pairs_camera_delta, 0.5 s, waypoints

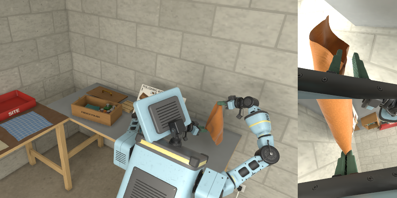R 457 27 1529, -63 2 78, -74 29 -61, 2. L 380 209 1637, 87 16 47, -35 -47 81, 26. Base. Camera 1137, 6 -88 -48

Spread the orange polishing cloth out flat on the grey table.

R: grip=-2 | L: position x=+22 y=+5 z=+11 rotation rx=+0.0 ry=+0.1 rz=+0.0 | base forward=+0 left=+0 turn_left=+0.0
